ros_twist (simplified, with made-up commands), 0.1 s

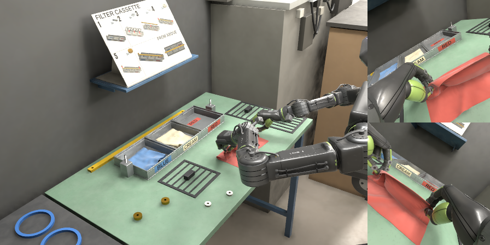R 506 -165 49, 43 18 -89, 90 3 44, 0, tips 15 45 121, 23 56 124, 6 54 123, -10 43 56, -22 42 51. L 556 30 46, 12 -27 -95, -96 23 -18, 0, tips 16 -44 122, 24 -57 125, 5 -56 124, -10 -43 56, -22 -42 51. Base. Camera -1 1255 915, 47 -74 -48, -86 -51 -5

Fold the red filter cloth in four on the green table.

right_twist: {linear: {x: -0.081, y: 0.013, z: -0.059}, angular: {x: -0.07, y: -0.16, z: 0.03}}
right_gripper: {position: 0.000}
right_thumb: {thumb_x: 0.000, thumb_y: 0.000, thumb_z: 0.000}
right_index: {index_x: 0.000, index_y: 0.000, index_z: 0.000}
right_middle: {middle_x: 0.000, middle_y: 0.000, middle_z: 0.000}
right_ring: {ring_x: 0.000, ring_y: 0.000, ring_z: 0.000}
right_little: {little_x: 0.000, little_y: 0.000, little_z: 0.000}
left_twist: {linear: {x: -0.077, y: 0.011, z: -0.054}, angular: {x: 0.06, y: -0.02, z: 0.00}}
left_gripper: {position: 0.000}
left_thumb: {thumb_x: 0.000, thumb_y: 0.000, thumb_z: 0.000}
left_index: {index_x: 0.000, index_y: 0.000, index_z: 0.000}
left_middle: {middle_x: 0.000, middle_y: 0.000, middle_z: 0.000}
left_ring: {ring_x: 0.000, ring_y: 0.000, ring_z: 0.000}
left_little: {little_x: 0.000, little_y: 0.000, little_z: 0.000}
cmd_vel: {linear: {x: 0.000, y: 0.000}, angular: {z: 0.00}}
